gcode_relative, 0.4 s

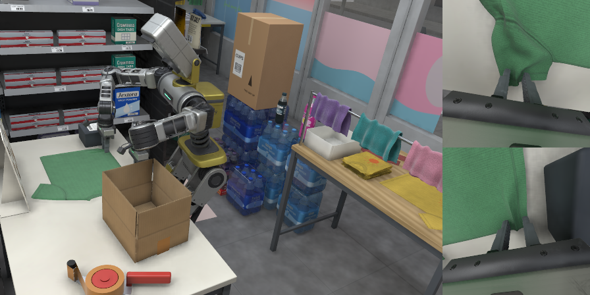R 343 -165 14, 1 0 -100, 8 -100 0, 25. L 259 81 14, 0 -1 -100, 8 -100 1, 24. Base. Camera 699 1537 956, -44 -77 -46, -89 44 12

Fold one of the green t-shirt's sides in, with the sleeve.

T1 G91 G1 X-0.2 Y2.1 Z1.0 A0.2 B0.5 C0.0 S12.0
T2 G91 G1 X0.8 Y0.1 Z0.2 A0.2 B0.2 C0.0 S13.5
